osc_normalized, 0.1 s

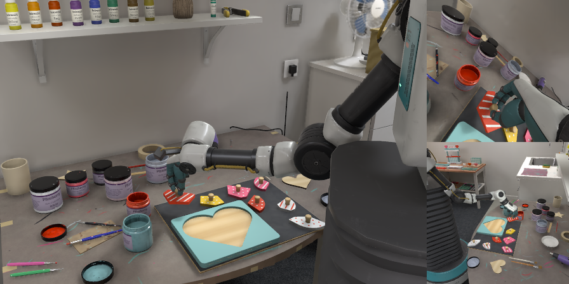R 562 -378 89, 1 0 -100, 73 -69 0, 10, tips 16 34 125, 23 61 125, 6 57 126, -10 41 63, -21 40 57. Base. Camera 179 563 675, 26 -88 -40, -96 -28 -1

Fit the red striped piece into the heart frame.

[-0.059, 0.024, 0.003, 0.000, -0.001, -0.114, 1.00, 0.000, 0.000, 0.000, 0.000, 0.000, 0.000, 0.000, 0.000, 0.000, 0.000, 0.000, 0.000, 0.000, 0.000, 0.000, 0.000, 0.000, 0.000]
